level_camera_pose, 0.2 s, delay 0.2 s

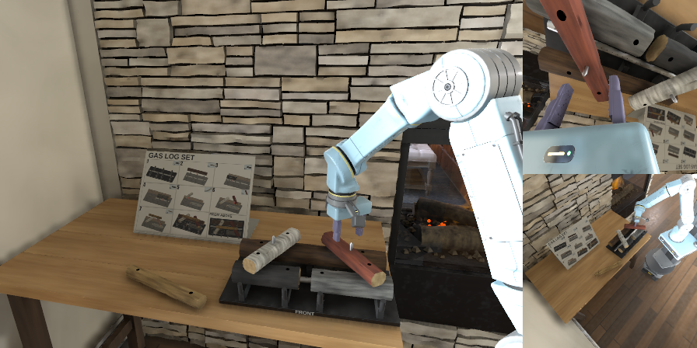R 183 436 769, -1 100 1, -92 -1 -40, 57. Base. Camera 615, -1 33 94, 100 2 0
R546609442499600501408499460057 B500500500

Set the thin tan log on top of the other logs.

R523609440495600507413499450057
